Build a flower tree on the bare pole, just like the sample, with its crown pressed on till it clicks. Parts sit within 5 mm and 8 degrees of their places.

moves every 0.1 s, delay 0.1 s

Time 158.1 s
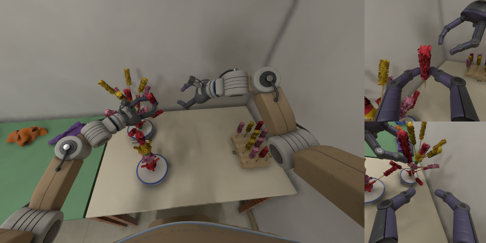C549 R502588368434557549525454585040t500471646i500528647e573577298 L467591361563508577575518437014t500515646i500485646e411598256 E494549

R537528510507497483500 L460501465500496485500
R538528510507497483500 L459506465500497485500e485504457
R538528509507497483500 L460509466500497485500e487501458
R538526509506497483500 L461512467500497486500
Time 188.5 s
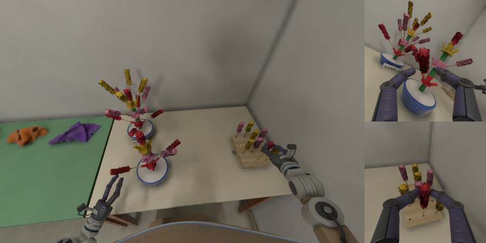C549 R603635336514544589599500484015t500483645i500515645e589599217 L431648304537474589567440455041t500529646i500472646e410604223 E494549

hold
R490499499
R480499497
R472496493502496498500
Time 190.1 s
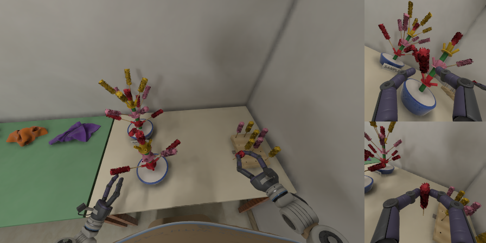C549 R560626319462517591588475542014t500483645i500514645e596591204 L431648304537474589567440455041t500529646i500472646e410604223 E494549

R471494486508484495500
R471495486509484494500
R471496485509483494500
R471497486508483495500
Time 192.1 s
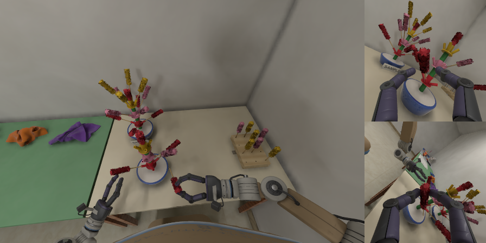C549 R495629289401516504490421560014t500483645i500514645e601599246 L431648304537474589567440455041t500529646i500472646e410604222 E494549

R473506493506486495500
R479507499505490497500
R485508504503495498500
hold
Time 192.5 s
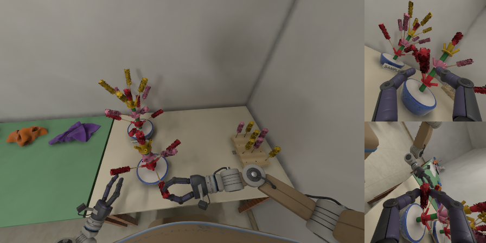C549 R484632287403522489476417550014t500483645i500514645e593600258 L431648303537474589566440455041t500529646i500472646e410604222 E494549

R498500501500499499500
hold
hold
R500500502501500501500
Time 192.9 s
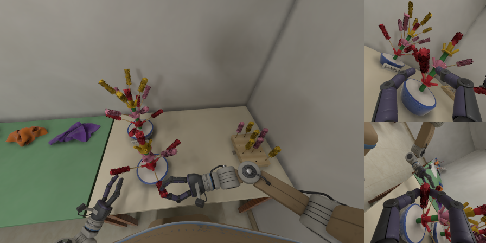C549 R483633288403523487474417550014t500483645i500514645e590600261 L431648303537474589566440455041t500529646i500472646e410604222 E494549

R499501505501499501500
R498501505
R498501503
R498502503
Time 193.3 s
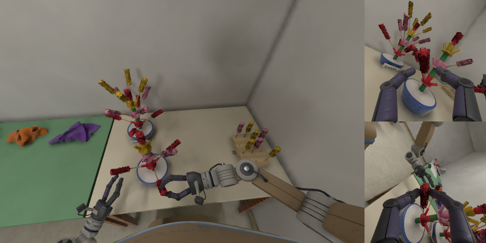C549 R482634289403522487474417549014t500483645i500514645e589600263 L431648303537474589566440455041t500529646i500472646e410604222 E494549

R498503504
R497504506
R497505506
R496505507
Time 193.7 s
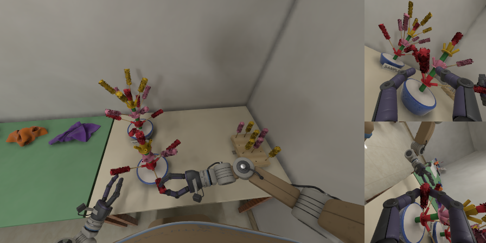C549 R481636292403522487474417549014t500483645i500514645e586600265 L431648303537474589566440455041t500529646i500472646e410604222 E494549

R496505507
R497504506
R497503505
R498503504
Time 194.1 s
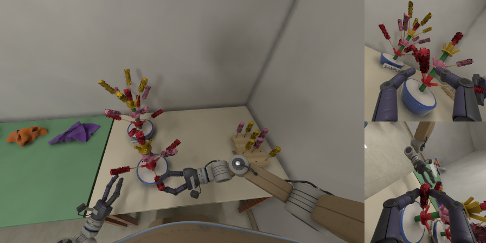C549 R480639295403522487474417549014t500483645i500514645e583599269 L431648303537474589566440455041t500529646i500472646e410604222 E494549

R499502503
R499500501500501500500
R499499499500502500500
R498499498500503500500
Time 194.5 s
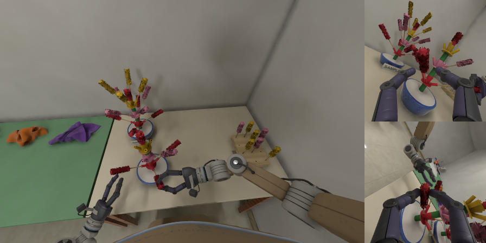C549 R479639296403522487475417549014t500484645i500514645e581599270 L431648303537474589566440455041t500529646i500472646e410604222 E494549

R497499498500503500500
hold
hold
R501499500500499500500
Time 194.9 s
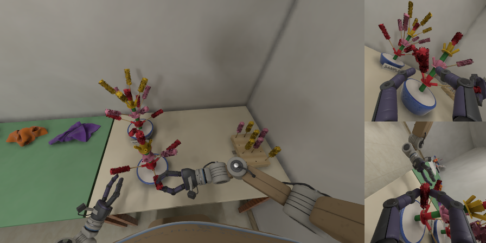C549 R478639296403522490476417550014t500484645i500514645e582600268 L431648303537474589566440455041t500529646i500472646e410604222 E494549

R502499501500498500500
hold
hold
hold
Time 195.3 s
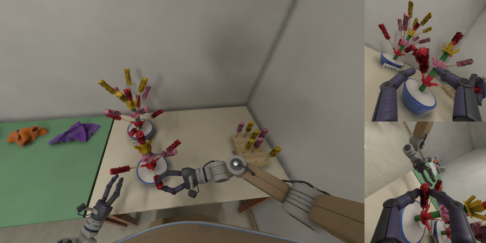C549 R478639296403522488475417550014t500484645i500514645e581600269 L431648303537474589566440455041t500529646i500472646e410604222 E494549

Rt500503499i500495498
Rt500501500i500499500
Rt500498500i500502500
Rt500496500i500504500
Rt500489500i500512500
Rt500488501i500512501
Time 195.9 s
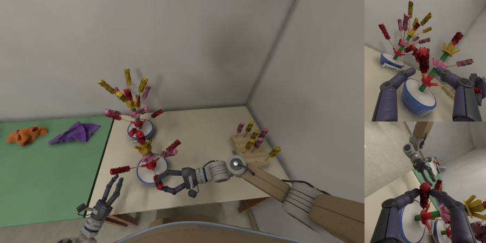C549 R478640296403522489475417550020t500480645i500517646e581600269 L431648303537474589566440455041t500529646i500472646e410604222 E494549

Rt500493501
hold
R506497499
R516494498
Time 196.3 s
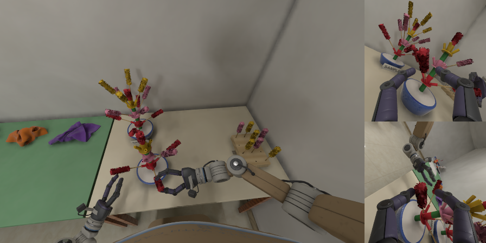C549 R478639296403522488475417550040t500471646i500528647e581600269 L431648303537474589566440455041t500529646i500472646e410604222 E494549

R527492500499502501500
R535490504496507502500
R537490508494511503500
R535492510492515503500
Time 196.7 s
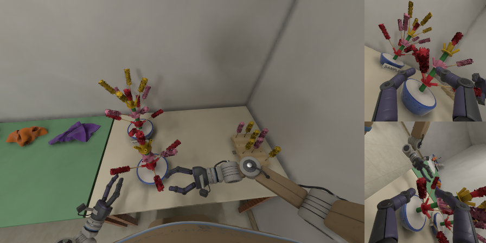C549 R490636297402521494480419554040t500471646i500528647e590599264 L431648303537474589566440455041t500529646i500472646e410604222 E494549

R531494512491516504500
R528495513490517504500
R526495513490517504500
R527495512490517504500
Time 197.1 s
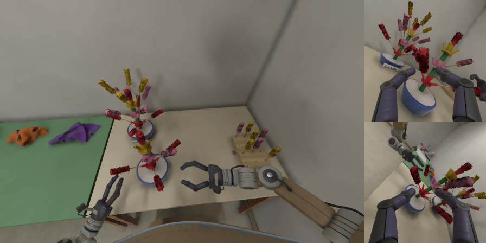C549 R503634304403517515498427568040t500471646i500528647e599599253 L431648303537474589566440455041t500529646i500472646e410604222 E494549

R526494512491517504500
R527494513491517504500
R526495513490517504500
R525495513490517504500
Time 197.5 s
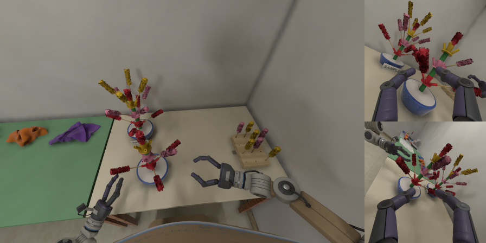C549 R515632310408515536519437575040t500471646i500528647e603598241 L431648303537474589566440455041t500529646i500472646e410604222 E494549

R526494513491518504500
R526495512491517503500
R525495512491517503500
R525495513491517504500
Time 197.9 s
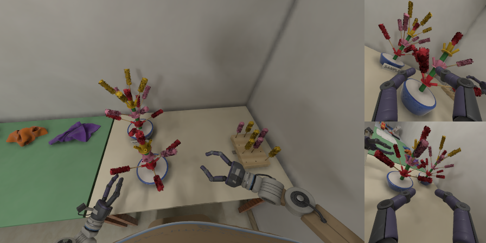C549 R526630316419518555541450576040t500471646i500528647e603597230 L431648304537474589566440455041t500529646i500472646e410604222 E494549

R525495513491517504500
R526496513490517503500
R526496513490517503500
R526496514491517503500
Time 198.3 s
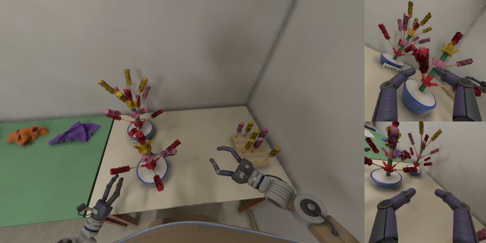C549 R538629323434523571562463570040t500471646i500528647e601596223 L431648304537474589566440455041t500529646i500472646e410604222 E494549

R525496513491517503500
R524496513491517504500
R525497513490517504500
R526497514490518503500
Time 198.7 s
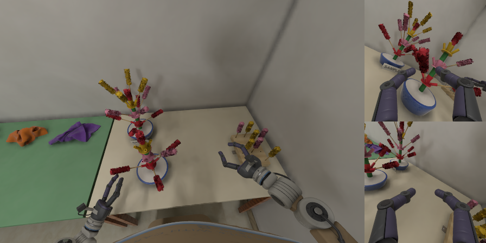C549 R549628329451531582579476556040t500471646i500528647e598597218 L431648304537474589567440455041t500529646i500472646e410604222 E494549

R525497514491517503500
R524498514491517503500
R525498514490517503500
R526498515490517503500
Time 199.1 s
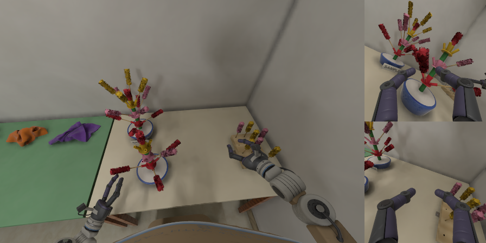C549 R560628335470541586592487537040t500471646i500528647e593598219 L431648304537474589567440455041t500529646i500472646e410604222 E494549

R526498515490517503500
R526499515490517503500
R525499514490517503500
R525499514491517503500
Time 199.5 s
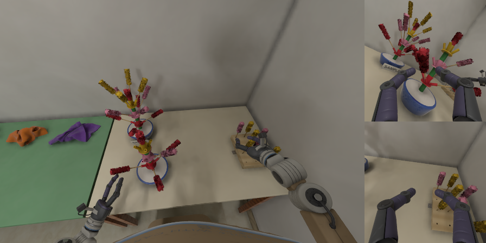C549 R572628342489552584599496515040t500471646i500528647e590601225 L431648304537474589567440455041t500529646i500472646e410604222 E494549

R526499515490517503500
R526500515490517503500
R526500515490517503500e495503531
R525500514490517503500e499500532
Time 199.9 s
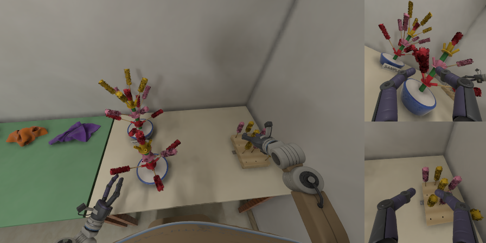C549 R583629348506564576600501490040t500471646i500528647e586604235 L431648304537474589567440455041t500529646i500472646e410604222 E494549

R527499515490517503500e502498535
R526499515490517503500
R527499515490517503500
R527500515491517503500
